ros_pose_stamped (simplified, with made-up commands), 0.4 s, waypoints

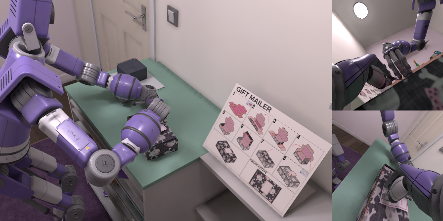R 443 -149 879, 2 4 -100, -1 100 4, 17, tips 15 31 125, 21 63 125, 4 63 125, -12 62 121. L 505 -124 887, -5 -91 -42, 3 42 -91, 0, tips 15 -41 124, 22 -52 125, 4 -52 125, -13 -46 122. Base. Camera 152 -1115 1817, 28 72 -64, 93 -36 1
right_pose: {position: {x: 0.4431, y: -0.1489, z: 0.8792}, orientation: {x: -0.003, y: 1.000, z: 0.019, w: 0.012}}
right_gripper: {position: 0.0172}
right_thumb: {thumb_x: 0.0152, thumb_y: 0.0306, thumb_z: 0.1246}
right_index: {index_x: 0.0210, index_y: 0.0627, index_z: 0.1255}
right_middle: {middle_x: 0.0040, middle_y: 0.0629, middle_z: 0.1252}
right_ring: {ring_x: -0.0122, ring_y: 0.0621, ring_z: 0.1211}
left_pose: {position: {x: 0.5050, y: -0.1244, z: 0.8871}, orientation: {x: -0.024, y: -0.842, z: 0.538, w: 0.014}}
left_gripper: {position: 0.0000}
left_thumb: {thumb_x: 0.0146, thumb_y: -0.0410, thumb_z: 0.1238}
left_index: {index_x: 0.0217, index_y: -0.0523, index_z: 0.1251}
left_middle: {middle_x: 0.0043, middle_y: -0.0516, middle_z: 0.1254}
left_ring: {ring_x: -0.0126, ring_y: -0.0465, ring_z: 0.1220}
base: {forward: 0.0000, left: 0.0000, turn_left: 0.000}

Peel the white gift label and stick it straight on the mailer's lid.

right_pose: {position: {x: 0.4395, y: -0.1437, z: 0.8776}, orientation: {x: 0.016, y: 1.000, z: 0.016, w: 0.010}}
right_thumb: {thumb_x: 0.0155, thumb_y: 0.0307, thumb_z: 0.1243}
right_index: {index_x: 0.0210, index_y: 0.0630, index_z: 0.1250}
right_middle: {middle_x: 0.0040, middle_y: 0.0629, middle_z: 0.1255}
right_ring: {ring_x: -0.0123, ring_y: 0.0646, ring_z: 0.1221}
left_pose: {position: {x: 0.5028, y: -0.1223, z: 0.8868}, orientation: {x: -0.042, y: -0.842, z: 0.538, w: 0.025}}
left_gripper: {position: 0.0005}
left_thumb: {thumb_x: 0.0166, thumb_y: -0.0520, thumb_z: 0.1198}
left_index: {index_x: 0.0210, index_y: -0.0467, index_z: 0.1229}
left_middle: {middle_x: 0.0046, middle_y: -0.0461, middle_z: 0.1226}
left_ring: {ring_x: -0.0126, ring_y: -0.0464, ring_z: 0.1220}
base: {forward: -0.0001, left: -0.0002, turn_left: 0.000}
